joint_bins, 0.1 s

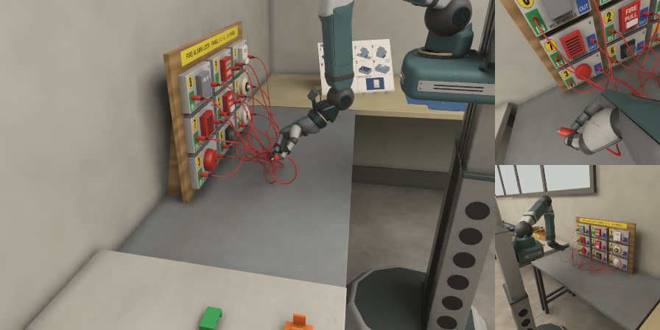R joints -33 57 131 -57 88, 445 292 974, 17 83 -54, 84 -41 -37, 1, tips 16 36 125, 16 59 125, 7 45 64. Torso joints 835. Base. Camera 155 1236 1442, 34 -83 -45, -93 -36 -4

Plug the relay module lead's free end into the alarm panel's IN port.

135 116 132 142 137 0 128 128 128 128 128 128 128 128 128 128 128 128 128
